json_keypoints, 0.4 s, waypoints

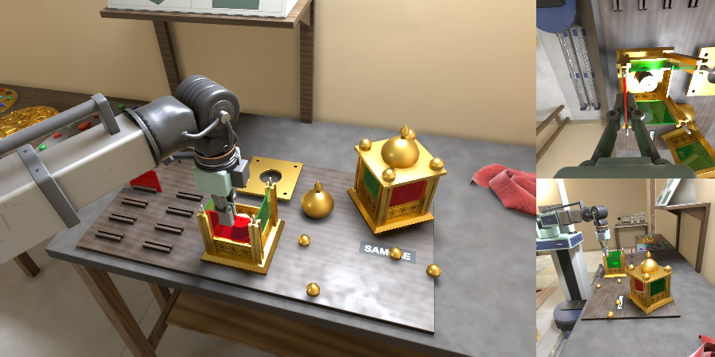R 392 546 151, 0 0 -100, 0 100 0, 2. Camera 628 131 659, -26 70 -67, 95 30 -6
{"arm": {"points": [391.5, 546.1, 271.2, 391.6, 535.0, 151.2, 391.6, 556.8, 151.1]}}

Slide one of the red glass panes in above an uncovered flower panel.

{"arm": {"points": [391.5, 546.0, 260.0, 391.8, 536.0, 140.0, 391.7, 556.0, 140.0]}}
